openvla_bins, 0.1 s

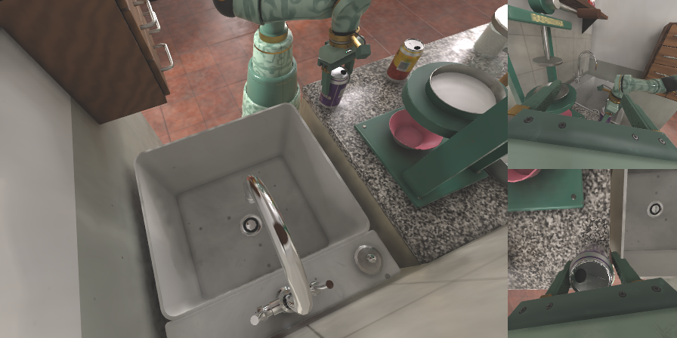R 238 -246 682, 15 59 79, -84 50 -22, 68. L 430 -458 471, -63 74 -23, -75 -51 42, 110. Camera 934, -5 -46 -89

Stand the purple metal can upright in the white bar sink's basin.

128 128 129 128 128 128 150 128 128 128 128 128 128 255
